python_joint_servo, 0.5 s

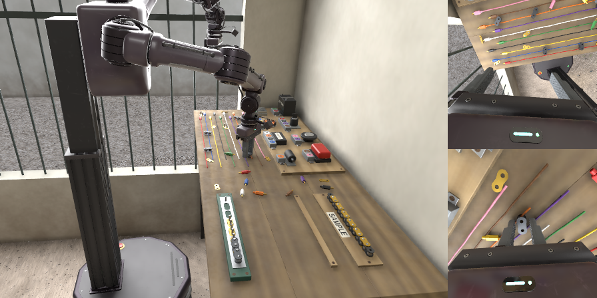R joints 81 14 -108 76 -68 -4 20, 495 -46 14, 0 0 -100, -74 -67 0, 28. L joints 148 55 -139 118 -78 27 -59, 418 292 289, 0 0 -100, -36 -93 0, 110. Torso joints 810. Base. Camera 158 -1169 596, 19 88 -44, 98 -20 2
right.servo_j([1.413, 0.244, -1.892, 1.324, -1.181, -0.066, 0.351])
right.gripper.move(0.028)
left.servo_j([2.586, 0.957, -2.428, 2.057, -1.368, 0.476, -1.032])
left.gripper.move(0.110)
torso.move(0.810)
base.move(0.000, 0.000, 0.000)

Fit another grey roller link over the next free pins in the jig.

right.gripper.move(0.000)
